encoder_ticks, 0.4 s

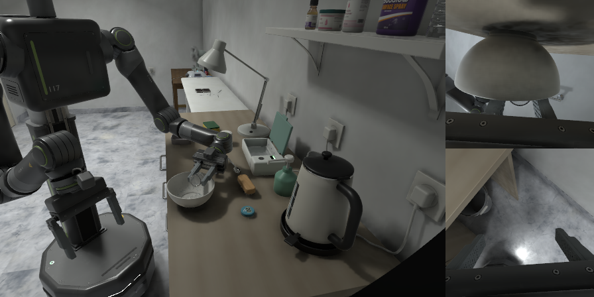R joints 25 10 102 10 -107 8, 572 -250 87, 34 0 -94, 0 -100 0, 110. L joints 31 9 59 89 -77 92, 614 64 81, 17 -97 -18, 98 18 -1, 37. Torso joints 705. Camera 1038 -459 528, -48 75 -45, 84 55 2
2337,2165,3211,2158,833,2138,110,2400,2152,2718,3064,1168,3091,37,705

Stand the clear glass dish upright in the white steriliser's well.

2337,2165,3211,2158,834,2138,110,2399,2151,2712,3080,1168,3078,30,705
